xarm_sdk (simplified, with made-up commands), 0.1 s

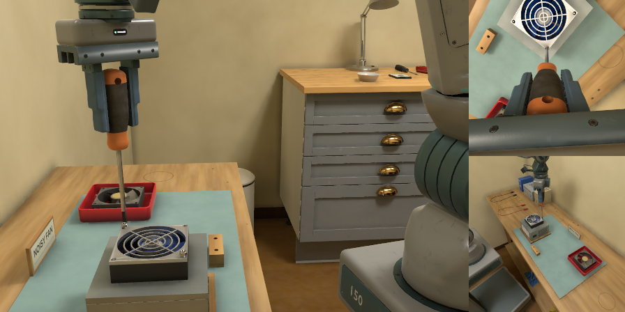R 490 -144 277, 0 0 -100, 86 51 0, 32. Camera 504 438 408, -27 -91 -30, -96 28 0
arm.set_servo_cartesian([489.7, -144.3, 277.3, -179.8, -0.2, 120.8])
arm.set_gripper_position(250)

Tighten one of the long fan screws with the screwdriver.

arm.set_servo_cartesian([489.5, -145.2, 277.2, -179.8, -0.2, 149.8])
arm.set_gripper_position(173)
